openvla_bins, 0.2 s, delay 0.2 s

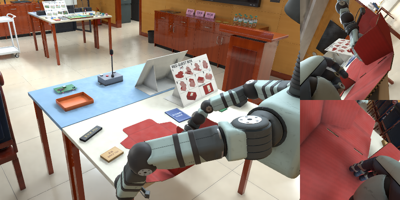R 155 270 1325, -1 94 35, -93 12 -34, 81, tips 13 -9 103, 18 88 105, 3 89 105, -11 89 102. L -8 323 1134, 22 54 81, -40 81 -43, 30, tips 13 -9 91, 13 -68 91, 5 -37 63, -8 -34 56. Base. Camera 1629, 2 -89 -45

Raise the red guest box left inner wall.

128 128 128 128 128 128 255 128 128 128 128 128 128 128 128 128 128 128 128 144 101 129 128 128 128 93 128 128 128 128 128 128 128 128 128 128 128 128 128 128 128
